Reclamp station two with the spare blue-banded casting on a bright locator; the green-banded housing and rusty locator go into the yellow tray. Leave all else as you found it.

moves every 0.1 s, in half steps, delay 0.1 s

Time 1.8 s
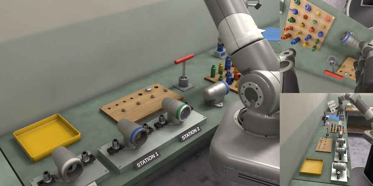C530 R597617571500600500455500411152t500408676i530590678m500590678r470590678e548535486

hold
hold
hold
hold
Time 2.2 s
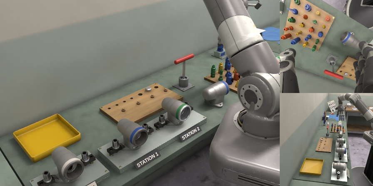C530 R597617571500600500455500411152t500408676i530590678m500590678r470590678e549535486

Ri500501499r500501499
Ri500509496r500509496
Ri500517491r500517491
Ri500523487r500523487
Ri500519488r500519488
Ri500515490r500515490
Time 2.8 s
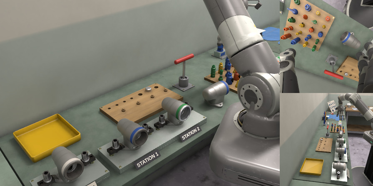C530 R597617571500600500455500411152t500407676i530609668m500590678r470609668e549535486

Ri500510492r500510492
Ri500508494r500508494
Ri500506495r500506495
R493502502500490500500t500505500m500495500
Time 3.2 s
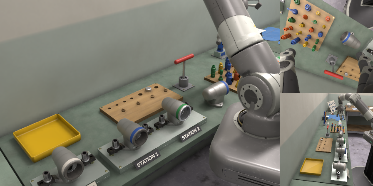C530 R597617571500600500455500411152t500407676i530622659m500590678r470622659e549535486

R476510505500468500500
R462514508500448500500t500504500
R458516509500438500500t500504500m500496500
R459516508500434500500t500504500m500496500
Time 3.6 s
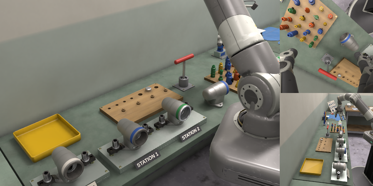C530 R591619572500600500481500402149t500412676i530625657m500585678r470625657e549534484

R459516508500434500500
R456516508500434500500t500499500m500499500
R456516508500434500500t500506502i500496503m500489503r500496503
R458516509501434501500t500501500i500500501m500499500r500500501
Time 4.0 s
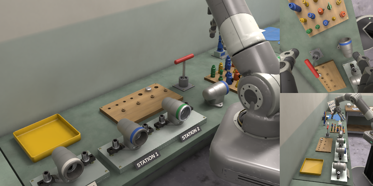C530 R582623574500600500532500405143t500415676i530625657m500581679r470625657e549532483

R458516509501436501500t500507502i500497503m500490502r500497503
R458516509500436500500t500498499i500502499m500504499r500502499
R456516508500434500500t500504501i500498502m500494501r500498502
R456516508500434500500t500498498i500502498m500506498r500502498
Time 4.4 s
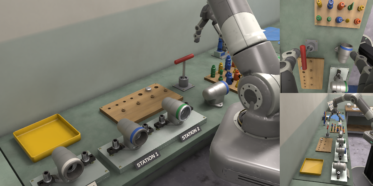C530 R573627576500600500574500433134t500418677i530624658m500575680r470624658e550532483

R458514509500434500500i500501499m500505498r500501499
R458516509501436501500
R458516509501436501500
R456516508500434500500
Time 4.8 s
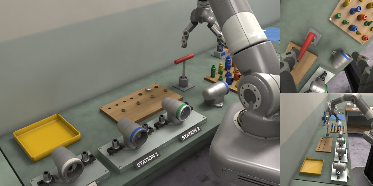C530 R563630578500600500597500477139t500418676i530625657m500580678r470625657e551533484

R456516508500434500500
R458516509500434500500
R461516509500434500500
R459516508499438501500
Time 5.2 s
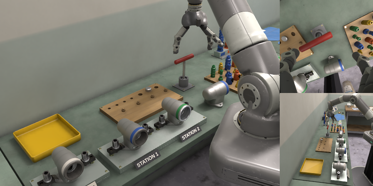C530 R554634580501600500596499528140t500417676i530625657m500580678r470625657e551535486

R461516507499442501500
R469510506501454501500
R486504503501478501500
R497500500
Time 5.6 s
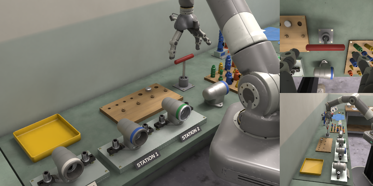C530 R546637582500600500578500563140t500417676i530625657m500580678r470625657e551536488

R500500500500500500500
hold
hold
R500520500
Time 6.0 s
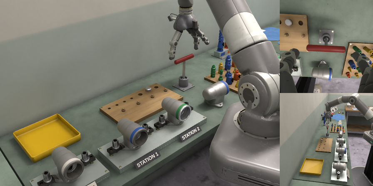C530 R546637582500600500577500563140t500417676i530625657m500580678r470625657e551537488

R500538500
R500540500
R501528501t500506500m500496500
R501516499t500507500m500495500
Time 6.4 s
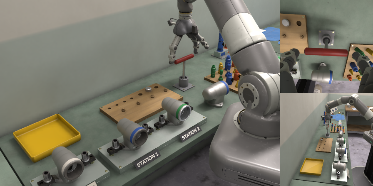C530 R546644582500600500577500563140t500417676i530625657m500580678r470625657e551539490

R501508499m500495500
R500504500m500495500
Rm500495500
R500502500t500501500m500495500
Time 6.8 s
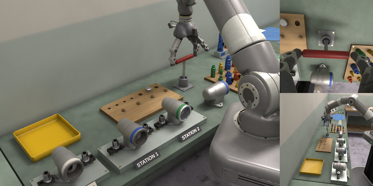C530 R547646582500600500578500563126t500424676i530625657m500573678r470625657e551539490

R500502500t500503500m500495500
Rt500504500m500495500
Rt500504500m500495500
Rt500503500m500495500
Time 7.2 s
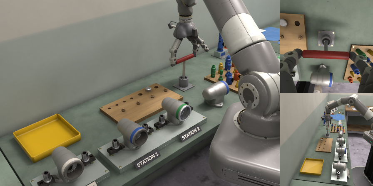C530 R547646582500600500578500563118t500427676i530625657m500568678r470625657e551540490

Rt500504501i500499501m500492501r500499501
Rt500515502i500495504m500475501r500495504
Rt500526502i500493506m500460498r500493506
Rt500529501i500493506m500456496r500493506
Rt500531500i500492506m500455495r500492506
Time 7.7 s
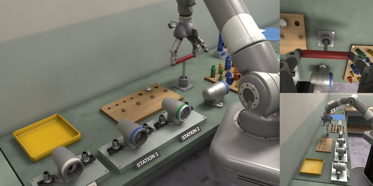C530 R547646582500600500578500563113t500428676i530619662m500565678r470619662e551539490

Ri500492506r500492506
Ri500492506r500492506
Ri500492505r500492505
R500496500i500492505r500492505
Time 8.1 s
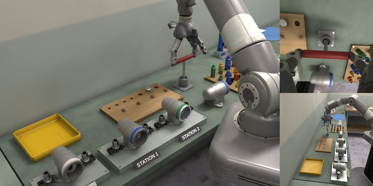C530 R546646582500600500578500563113t500429676i530610669m500565678r470610669e551539490

R500474500i500493504r500493504
R500446500i500493504r500493504
R500432500
R498434493500498500500i500495502r500495502
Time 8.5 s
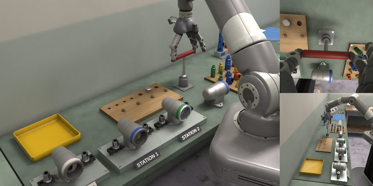C530 R547636582500600500578500563113t500429676i530601674m500565678r470601674e551536488

R496454463500486500500
R495472429500472500500i500497501r500497501
R493480405500462500500i500496502r500496502
R493484397500456500500
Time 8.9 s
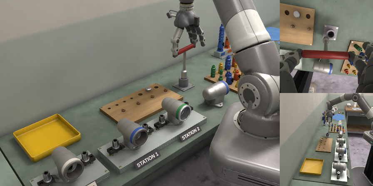C530 R546629569500600501564499576113t500429676i530597675m500565678r470597675e554525476

R493486394499454499500
R493486394497454500500
R493486394497454500500
R493486394499454499500
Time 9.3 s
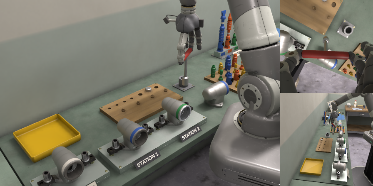C530 R544627545500600501534499594113t500429676i530595677m500565678r470595677e560513458

R492486393499454499500
R493486394497454500500
R493488400497456500500
R495492410497460500500
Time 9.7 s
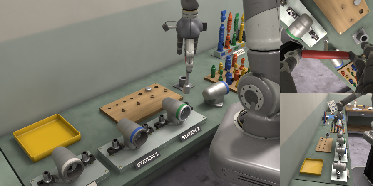C530 R543624522500600501500499600113t500429676i530594677m500565678r470594677e568505440

R494502431497472500500
R496510458499484499500
R498508482499492499500
hold
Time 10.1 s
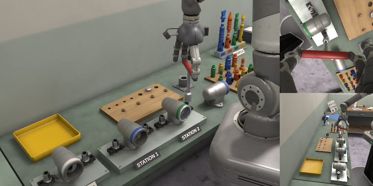C530 R542625512500600501484499599113t500429676i530594677m500565678r470594677e572504433

R500498500497500500500
hold
hold
hold
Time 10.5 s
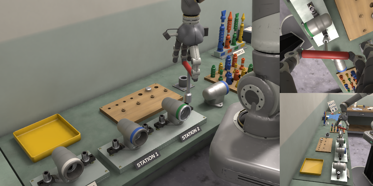C530 R542625512500600500484500599113t500429676i530594677m500565678r470594677e572504434

R497502500
R494506500
R492508500500502500500
R493506499
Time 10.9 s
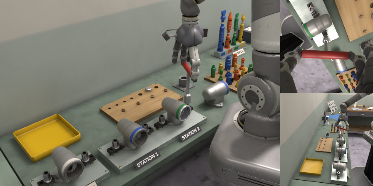C530 R541627512500600500485500599113t500429676i530594677m500565678r470594677e571504435

R496508499
R497510500
R500510500
R500510500
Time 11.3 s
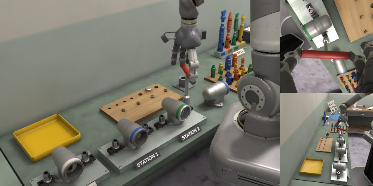C530 R540629512500600500485500599113t500429676i530594677m500565678r470594677e570505436

R500508500
R500508500
R500510500
R500510500
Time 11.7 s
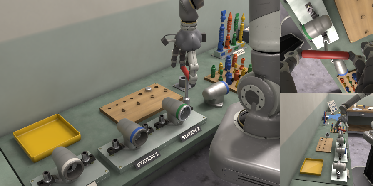C530 R540631512500600500485500599113t500429676i530594677m500565678r470594677e569505437

R500508500
hold
hold
hold
R500498500500464500500
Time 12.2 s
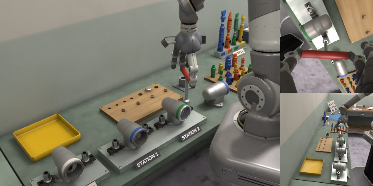C530 R540633512500600500485500599113t500429676i530594677m500565678r470594677e569505438

R499498499500426500500
R499498499500414500500
R500498500500414500500
R500498500500414500500
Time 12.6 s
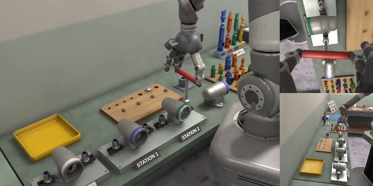C530 R540633512500600500438500578113t500429676i530594677m500565678r470594677e569505438

R500498497500420500500
R500498497500450500500
R500498500
hold
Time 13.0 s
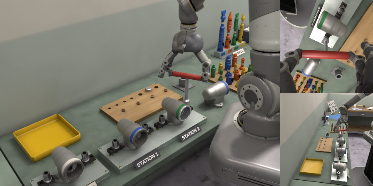C530 R540633511500600500409500541113t500429676i530594677m500565678r470594677e570505438

hold
R500500500500500500500t500523501m500465498
R500502500t500508501m500488501
Rt500499500m500501500
Rt500498500m500502500
Rt500497500m500503500
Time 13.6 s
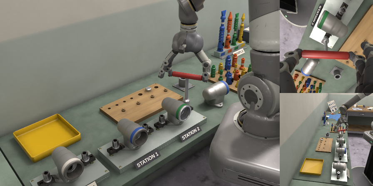C530 R540633512500600500409500541117t500427676i530594677m500567678r470594677e569505438

Rt500496500m500503500
Rt500489501i500515492m500513500r500515492
R500500497t500490500i500522487m500512500r500522487
R497500489t500495500i500523486r500523486
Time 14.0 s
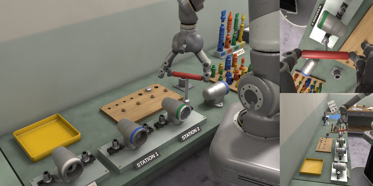C530 R540633512500600500409500541133t500419676i530601673m500575679r470601673e569505438

R492498479i500516489r500516489
R477498472t500501500i500510492r500510492
R458498471
R450500497500508500500i500503497r500503497
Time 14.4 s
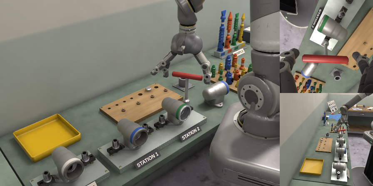C530 R535633506500600500409500541140t500417676i530621660m500581678r470621660e570504435

R454500528500518500500i500504496r500504496
R483500547500522500500
R515500551500522500500i500505496r500505496
R534500557500522500500
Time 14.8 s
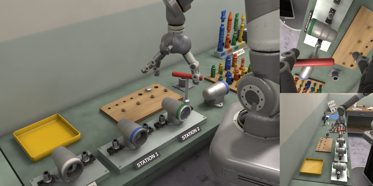C530 R531633514501600500416500555140t500417676i530622659m500581678r470622659e565506442

R534500566500522500500i500503497r500503497
R519500579500522500500t500500499
R498500584501522501500e483522558
R471500574501522501500
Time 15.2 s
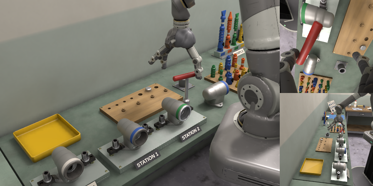C530 R534633530500600500427500568140t500417676i530625657m500581678r470625657e562510452

R452500556501522501500
R437498526501522499500
R435498496501522499500
R451498467501520501500
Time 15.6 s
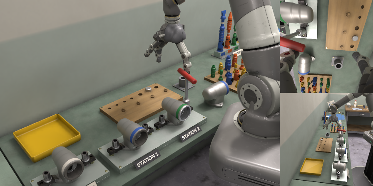C530 R524633538501600499438501579140t500417675i530625656m500581678r470625656e555514459

R472498446501522501500t500501501
R501498435501522501500
R527498431500522500500
R555500445500522500500t500499500
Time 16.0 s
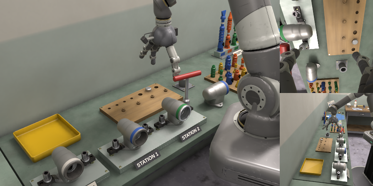C530 R520632526500600500452500588139t500418676i530625656m500581678r470625656e558510449

R578500464500522500500
R589500494499522501500
R590498522497522500500
R578500549499520499500
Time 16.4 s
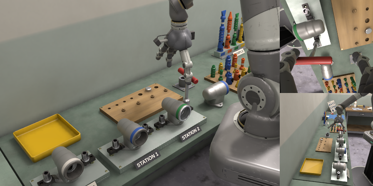C530 R539632522499600500470500595140t500418676i530625656m500581678r470625656e565507444

R557500568499520499500t500499500
R526500577499522499500
R499500576501522499500
R472500562501522499500
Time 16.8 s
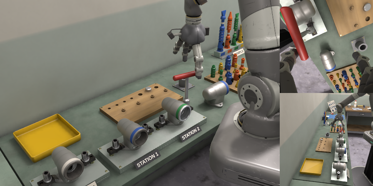C530 R547632536500600499484501599141t500416676i530625656m500581678r470625656e561511455

R451500542501522499500t500501500
R441500510503522500500
R440498482501522501500
R458498451501522501500
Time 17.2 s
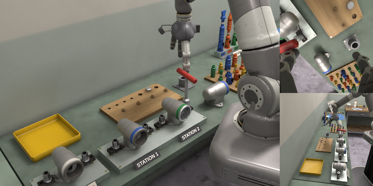C530 R536632542500600500501500600140t500417676i530625656m500581678r470625656e556514458

R477498434500522500500
R507498423500522500500
R535498423500522500500
R564498439500522500500
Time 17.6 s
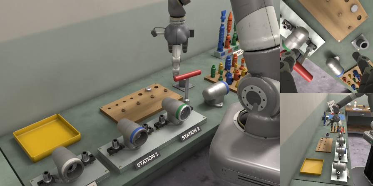C530 R534632527500600500519500598140t500417676i530625656m500581678r470625656e560508446

R581500458499520501500
R589500488497520500500
R588500515499522499500
R573500542499522499500
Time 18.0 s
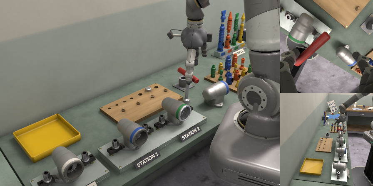C530 R551632521500600500535500594140t500417676i530625656m500581678r470625656e567506442

R552500561499522499500
R520500569500522500500
R493500565501522499500
R466500548501522499500
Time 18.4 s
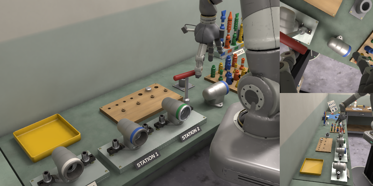C530 R560632534499600500550501586140t500417676i530625656m500581678r470625656e563510452

R445500525500522500500
R438498496501522499500
R440498467501522499500
R455498437501522501500
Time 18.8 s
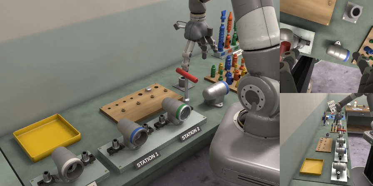C530 R547632536501600500566500575140t500417676i530625656m500581678r470625656e558511452

R477498420501522501500
R508498414500522500500t500500499
R536500416499520501500
R561500433499520501500
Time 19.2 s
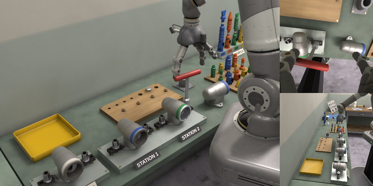C530 R546631520500600501576499564140t500418676i530625656m500581678r470625656e566505439

R578498453499522499500
R584500484499522499500
R580500512497522500500
R560500538497522500500t500501501
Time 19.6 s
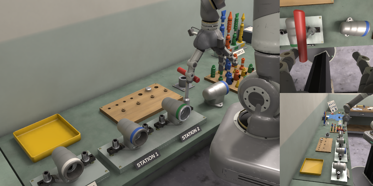C530 R565631513499600500587500549140t500417675i530625656m500581678r470625656e574504434

R540500557499522499500
R509500561500522497500
R479500557501522499500t500501501
R451500537501522499500
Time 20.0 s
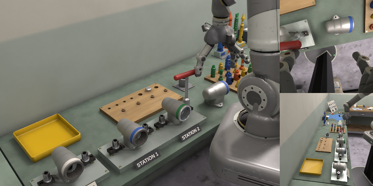C530 R569631524500600499594500535140t500418676i530625656m500581678r470625656e566507444

R434500514500522500500
R435498490503522500500
R444498469503522500500t500499500
R459498456500522500500
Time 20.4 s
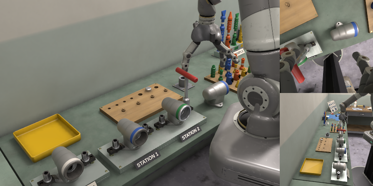C530 R556631526500600500598500519139t500419676i530625656m500581678r470625656e563507443

R469500457499522501500
R464500471499520501500t500499500
R452500484500520500500
R450500486500514500500t500499499
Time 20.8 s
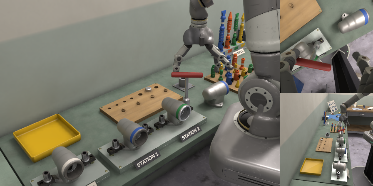C530 R546631518500600500600500500140t500417676i530625656m500581678r470625656e564506438

R458500480
R478500474
R492500470
R498500479
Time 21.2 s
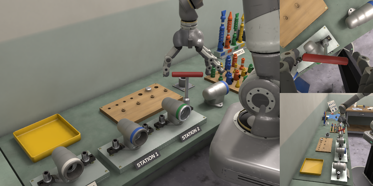C530 R540631513500600500600500498140t500417676i530625656m500581678r470625656e565505436

hold
hold
hold
R503496500500508500500t500504501m500498500
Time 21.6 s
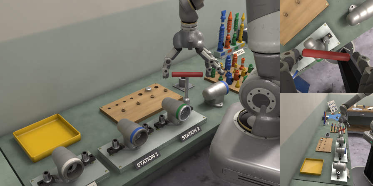C530 R540631511500600500600500498141t500417675i530625656m500581678r470625656e566505435

R503494500500514500500t500506501m500496500
R501496499500512500500t500505500
R500500500m500496500
R500502500t500502500m500496500
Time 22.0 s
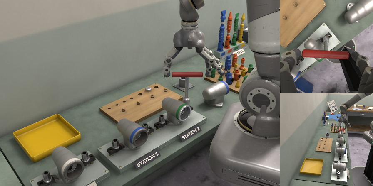C530 R540630511500600500600500490131t500422676i530625656m500576679r470625656e567505435

R500502500t500502500
R500502500t500503500m500496500
Rt500503500m500496500
Rt500503500m500496500
